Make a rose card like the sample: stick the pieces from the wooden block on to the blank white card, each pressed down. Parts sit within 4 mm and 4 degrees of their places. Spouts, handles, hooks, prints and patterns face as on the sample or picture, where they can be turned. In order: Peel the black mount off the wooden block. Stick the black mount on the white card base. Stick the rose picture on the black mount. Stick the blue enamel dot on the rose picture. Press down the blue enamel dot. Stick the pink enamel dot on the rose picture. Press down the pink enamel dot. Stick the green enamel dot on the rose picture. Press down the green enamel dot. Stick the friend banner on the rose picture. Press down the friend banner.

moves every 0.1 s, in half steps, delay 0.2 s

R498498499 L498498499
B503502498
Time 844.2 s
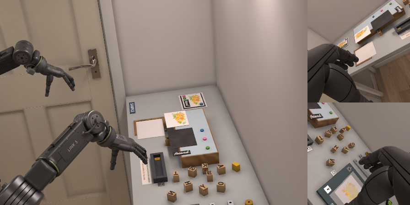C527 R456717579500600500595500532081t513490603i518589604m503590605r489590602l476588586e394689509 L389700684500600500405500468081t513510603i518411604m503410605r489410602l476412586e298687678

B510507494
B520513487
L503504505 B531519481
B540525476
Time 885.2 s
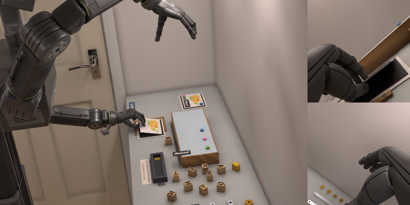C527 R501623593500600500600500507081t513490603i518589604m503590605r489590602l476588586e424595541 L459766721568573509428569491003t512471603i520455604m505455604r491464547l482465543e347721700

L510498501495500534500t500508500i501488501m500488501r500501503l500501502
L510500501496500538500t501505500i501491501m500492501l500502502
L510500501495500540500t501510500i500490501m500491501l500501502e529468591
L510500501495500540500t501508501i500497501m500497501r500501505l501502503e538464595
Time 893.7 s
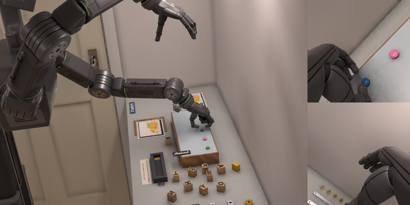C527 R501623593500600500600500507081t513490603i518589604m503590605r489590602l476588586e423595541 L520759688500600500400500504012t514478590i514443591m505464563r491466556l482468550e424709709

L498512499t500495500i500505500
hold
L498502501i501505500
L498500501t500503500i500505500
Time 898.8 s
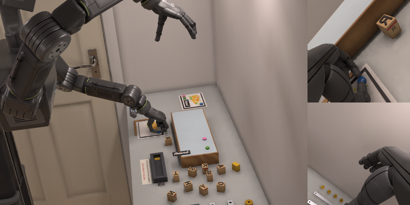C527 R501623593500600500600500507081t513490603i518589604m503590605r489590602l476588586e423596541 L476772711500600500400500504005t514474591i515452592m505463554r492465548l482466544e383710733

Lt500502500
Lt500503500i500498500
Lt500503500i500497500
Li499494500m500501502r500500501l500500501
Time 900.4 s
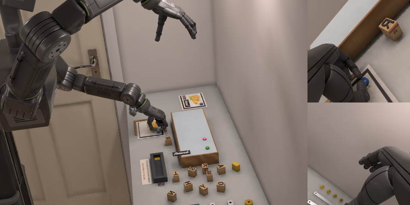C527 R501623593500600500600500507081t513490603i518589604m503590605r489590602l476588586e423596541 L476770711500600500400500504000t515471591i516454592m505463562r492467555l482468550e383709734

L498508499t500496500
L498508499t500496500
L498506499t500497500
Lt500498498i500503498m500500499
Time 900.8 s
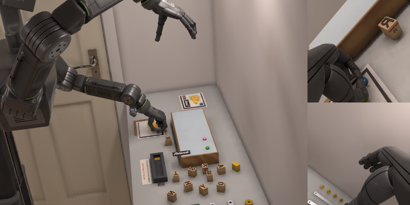C527 R501623593500600500600500507081t513490603i518589604m503590605r489590602l476588586e423596541 L476771711500600500400500504000t515467591i516457592m505463562r492467555l482468550e383710734

Lt501497498i501505498m500500497r500500498l501499498
hold
Lm500500497r500500497
Lm500500497l500500498
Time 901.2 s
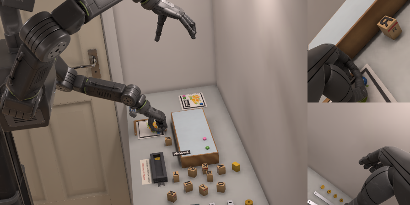C527 R501623593500600500600500507081t513490603i518589604m503590605r489590602l476588586e423596541 L476771711500600500400500504000t514467590i517458591m505463560r492466554l482467548e383710734

Lr500500498
Lm500500497r500500498l500500498
L498498499t501497499i500502499m500500499l500500499
L499488498t500503500i499496500m500500502r500500501l500500501
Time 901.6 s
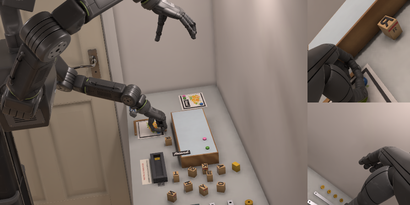C527 R501623593500600500600500507081t513490603i518589604m503590605r489590602l476588586e423596541 L476771711500600500400500504000t514467590i517459591m505463556r492467551l482467546e383710734

L501470496t500509501i498488501m500500505l500500503
L506448493t500511502i498486501m500500505r500499504
L514430485t500508501i498489500m500500504l500500503
L528418472t500504500
L548426455r500500502
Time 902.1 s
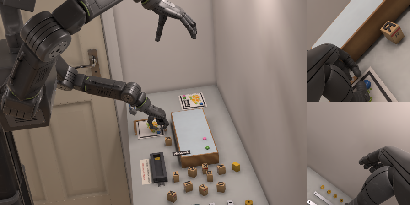C527 R501623593500600500600500507081t513490603i518589604m503590605r489590602l476588586e423596541 L477766710500600500400500503008t514476591i515446592m505463561r492466553l482467548e384708735

L569446436
L586470422
L595486416
L596492412
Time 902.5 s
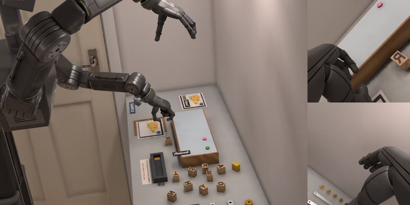C527 R501623594500600500600500507081t513490603i518589604m503590605r489590602l476588586e423596541 L488754700500600500400500503012t514478591i515443591m505463562r492466556l482467550e395711730

L596496412
L594498414
L591500417
L581504425
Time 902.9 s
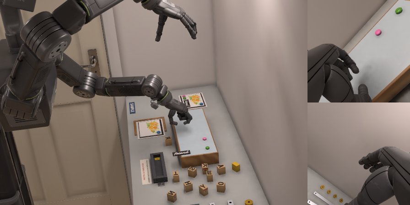C527 R501623593500600500600500507081t513490603i518589604m503590605r489590602l476588586e423596541 L503754687499600500400499504012t514478591i515443591m505463562r492466556l482467550e413713716

L569508438
L550514453
L533518470
L517518482
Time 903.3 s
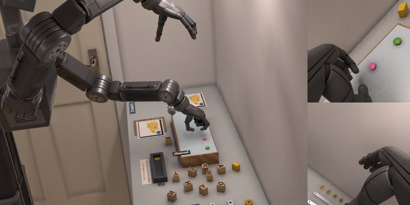C527 R502623593500600500600500507081t513490603i518589604m503590605r489590602l476588586e423595541 L517755675499600500400499504012t514478591i515443591m505463562r492466556l482467550e425711703

hold
hold
hold
hold
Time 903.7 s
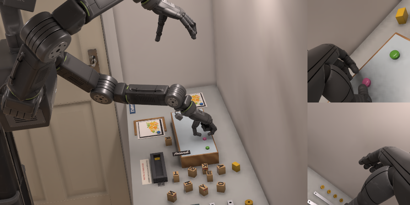C527 R501623593500600500600500507081t513490603i518589604m503590605r489590602l476588586e423595541 L521757672500600500400500504012t514478591i515443591m505463562r492466556l482467550e427710700

hold
hold
L498500501
hold
hold
L498498501
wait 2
L498508501498502499500
L498516501
L496518501
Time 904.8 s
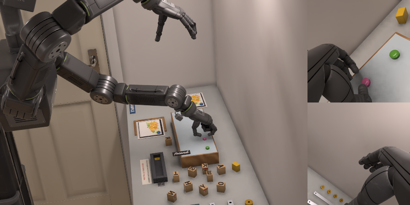C527 R501623593500600500600500507081t513490603i518589604m503590605r489590602l476588586e423596541 L521757672500600500400500504012t514478591i515443591m505463562r492466556l482467550e427710700

L496516499t500497499i500502500
L498510499t500495499i500505500
L498506499t500495500
Li500505500
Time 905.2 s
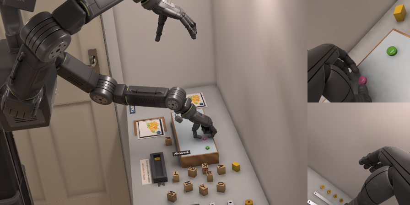C527 R501623593500600500600500507081t513490603i518589604m503590605r489590602l476588586e423596541 L521761672500600499400500504010t514477590i515444591m505463562r492466556l482467550e427711699

L498500501t500500501i501505500
Lt500504500i501505500
Lt500502499i500501499
Lt500498498i500502498m500500498r500500498l500500499
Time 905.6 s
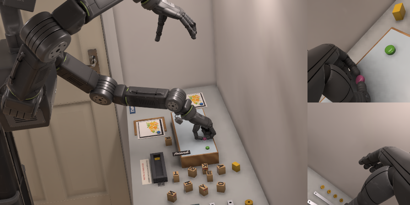C527 R501623593500600500600500507081t513490603i518589604m503590605r489590602l476588586e423596541 L521761672500600500400500504005t514474591i515449592m505463562r492466556l482467550e427711699

Li500503498m500500497l500500498
Lt501497499r500500497l501500498
Li501504499m500500497l501500498
Lr500500498l501500498
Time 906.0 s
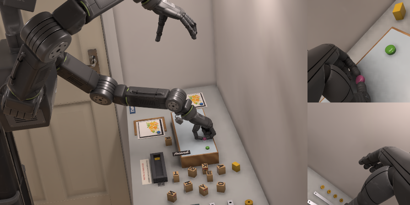C527 R501623593500600500600500507081t513490603i518589604m503590605r489590602l476588586e423596541 L521761672500600500400500504004t514474589i515450591m505463560r492466554l482467549e427711699

L498496501t500497500m500500497r500500498l500500498
L498494501r500500498l500500498
L498492501m500500497r500500498l500500498
L498490499t500496499i500505498r499500498
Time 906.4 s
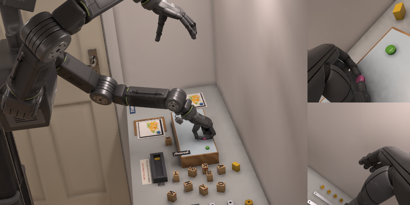C527 R501623593500600500600500507081t513490603i518589604m503590605r489590602l476588586e423596541 L521761672500600500400500504004t515474590i516450591m505463557r492466551l482467546e427711699

L498486499m500499498r499499498l500499499
L498480499
L498476501
L498480501
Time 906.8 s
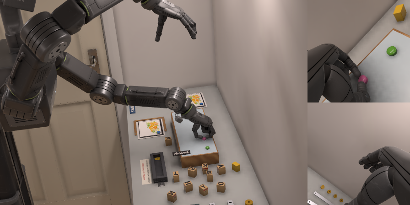C527 R501623593500600500600500507081t513490603i518589604m503590605r489590602l476588586e423596541 L521759672500600500400500504004t514474591i515451591m505463554r491466549l482466544e427711700

hold
Li501503499m500500501r500499500
Lt500497498m500501502r500500501l500500501
hold
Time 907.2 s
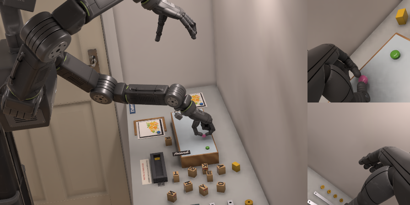C527 R501623593500600500600500507081t513490603i518589604m503590605r489590602l476588586e423596541 L521757672500600500400500504004t514474591i515451591m505462554r491465549l482466544e427710700

Lm500500502r500500501
L490494506t501497499
L478488519
L461486535
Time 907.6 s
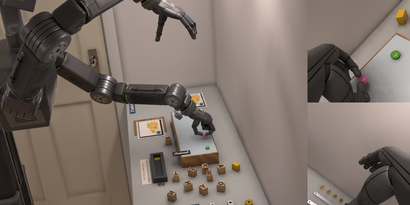C527 R501623593500600500600500507081t513490603i518589604m503590605r489590602l476588586e423596541 L521757672500600500400500504004t514474590i516451592m505463556r491465550l482466545e427711701

L447488552e455510560
L430492566
L420496580
L412498586l501501501
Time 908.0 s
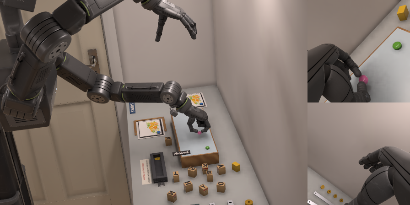C527 R501623593500600500600500507081t513490603i518589604m503590605r489590602l476588586e423596541 L514755678500600500400500504004t515474590i516451592m505463557r492465550l482466545e419713710

L409500589
L409498589t500495498i500504498m500500499l501500500
L409498589r500500499l500499499
L409500589t501495498m500500498
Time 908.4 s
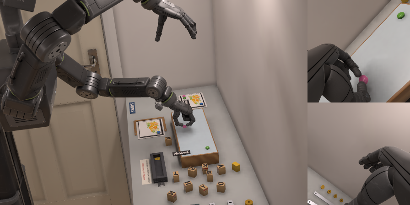C527 R501623593500600500600500507081t513490603i518589604m503590605r489590602l476588586e423596541 L500754693501600499400501504004t515474590i516451592m505463557r492465550l482466546e404712724

L407502589i501505498l500500499
L407504589r500499499
L408508587502500501500
L410512587
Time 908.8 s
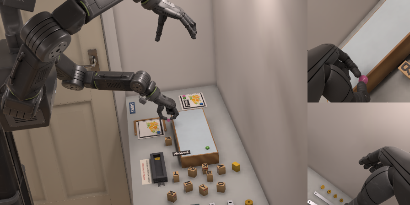C527 R501623593500600500600500507081t513490603i518589604m503590605r489590602l476588586e423596541 L482755710500600499400501504004t515474590i515452592m505463555r492465549l482466545e388706737

L412518588
L418528581
L427540571
L442552555
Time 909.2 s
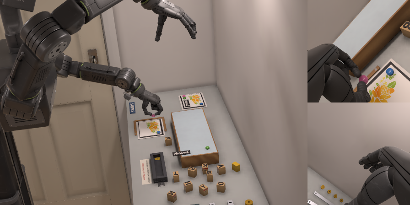C527 R501623594500600500600500507081t513490603i518589604m503590605r489590602l476588586e423596541 L468757724501600500400501504004t515474590i515452592m505463555r492464549l482466544e374694747

L457556538
L473552524
L482542514
L490526506
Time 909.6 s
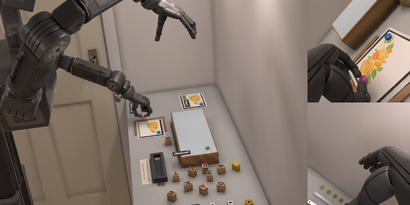C527 R501623594500600500600500507081t513490603i518589604m503590605r489590602l476588586e423596541 L459766733500600500400500504004t515474590i515452592m505463555r492464549l482466544e369691748

hold
hold
hold
hold
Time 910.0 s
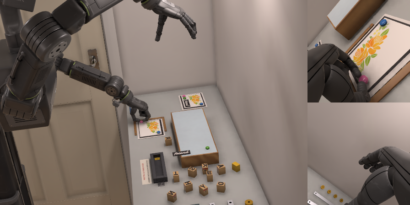C527 R501623594500600500600500507081t513490603i518589604m503590605r489590602l476588586e423596541 L458771735500600500400500504004t515474590i515452592m505463555r492464549l482466544e369692747

hold
hold
L499498498
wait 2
L499500498
L501502498
L500506500
L498506499
hold
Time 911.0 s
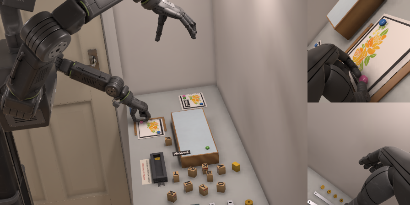C527 R501623594500600500600500507081t513490603i518589604m503590605r489590602l476588586e423596541 L458771734500600500400500504004t515474590i515452592m505463555r492464549l482466544e369693747

Lt500496499i501504498
Lt500499499i500501499
Lt500501500i500499500
hold
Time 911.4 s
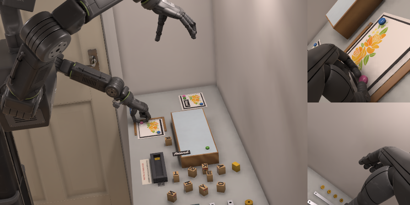C527 R501623594500600500600500507081t513490603i518589604m503590605r489590602l476588586e423596541 L458772735500600500400500504004t515474591i516452592m505463555r492464549l482466544e369693747

Lt500502500i500497500
Lt500503500i500497500
Lt500504500i499494500m500500501r500500501l500500501
Lt500501500m500501504r500500502l500501502
Lm500500505r500502505l501502503
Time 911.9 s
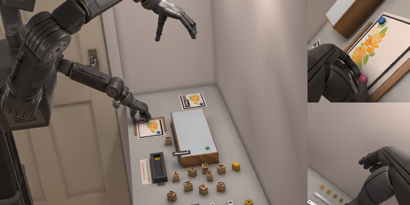C527 R501623594500600500600500507081t513490603i518589604m503590605r489590602l476588586e423596541 L458772735500600500400500504008t515476590i515448592m505463555r492464549l482466544e369693747

L501494498m500500505
L499488498t500498500i500503500m500500504r500501504l500500504
L499486496t500495500i501505500
L495486495i501505500
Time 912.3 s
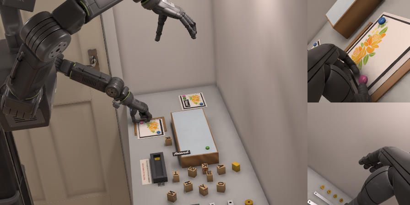C527 R501623594500600500600500507081t513490603i518589604m503590605r489590602l476588586e423596541 L458771735500600500400500504010t515476590i515445592m505463561r492466554l482468548e369693747

L495490495i501505500
Li500505500
Lt500499500i500505500
L499500498t499498500i500505500
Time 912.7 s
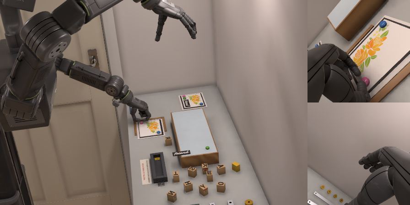C527 R501623594500600500600500507081t513490603i518589604m503590605r489590602l476588586e423596541 L457770734500600500400500504002t515472590i516452592m505464562r492466555l482467550e369692747

L499504498t500497500i501505499
L499506498t500496500
L498508499t500496500
L498508499t500496500
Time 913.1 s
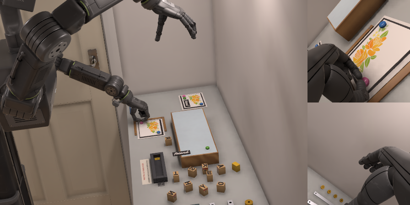C527 R501623594500600500600500507081t513490603i518589604m503590605r489590602l476588586e423596541 L458770734500600500400500504000t515470591i516457592m505464562r492466555l482467550e369693747

L498506499t500495500
Lt500499499i500502499
Lt501497498i501504498m500500498r500500498l501500498
Li501505498m500500497
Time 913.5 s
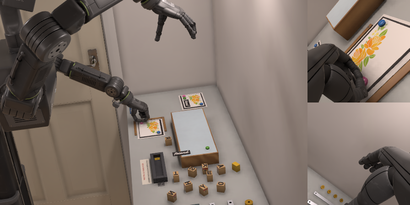C527 R501623593500600500600500507081t513490603i518589604m503590605r489590602l476588586e423596541 L458771734500600500400500504000t514466591i516457591m505464562r492466555l482467550e369693747

Lr500500497l501500498
Lm500500497l500500498
Lr500500498l500500498
Lm500500497r500500498l500500498
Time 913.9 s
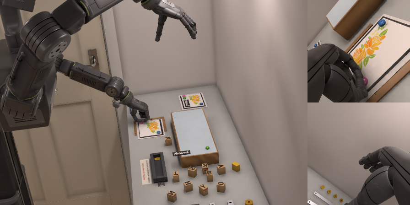C527 R501623593500600500600500507081t513490603i518589604m503590605r489590602l476588586e423596541 L458771734500600500400500504000t515467590i517458591m505463558r492466552l482467547e369693747

L499496498t501498499i500502499m500500499
L499486496t500503500i499496500m500500502r500500501l500500501
L505468489t500509502i499488501m500500505l500501502
L511450482t499510501i498486501m500500505
L523438467i498489500r500500502
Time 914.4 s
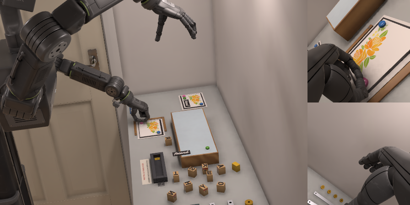C527 R501623594500600500600500507081t513490603i518589604m503590605r489590602l476588586e423596541 L458769733500600500400500504000t515470590i516454591m505464559r492466552l482467547e369692747

L539434448l500500502
L557440428r500500502
L570454411r500500502
L579468399
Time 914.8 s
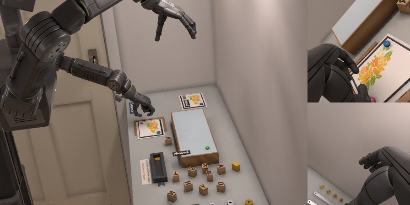C527 R501623594500600500600500507081t513490603i518589604m503590605r489590602l476588586e423596541 L464759726500600500400500504011t514477591i515443591m505463562r492466554l482468549e372693747

L583474394498500499500
L585480393
L585486393
L583490392
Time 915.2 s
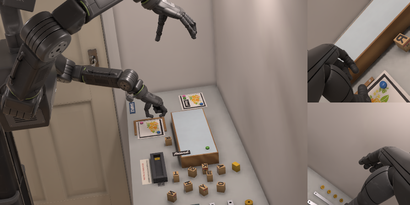C527 R501623594500600500600500507081t513490603i518589604m503590605r489590602l476588586e423596541 L479754709500600500400500504012t514478591i515443591m505463562r492466555l482468550e385706737

L583494392
L583496392
L585496395
L585496395
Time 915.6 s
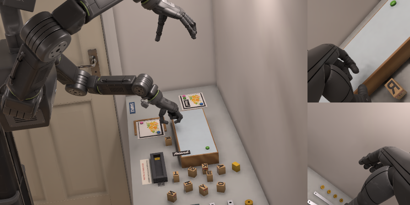C527 R501623593500600500600500507081t513490603i518589604m503590605r489590602l476588586e423596541 L494754690500600500400500504012t514478591i515443591m505463562r492466555l482468550e402714723

L583498394
L580498395
L577500401
L569504413
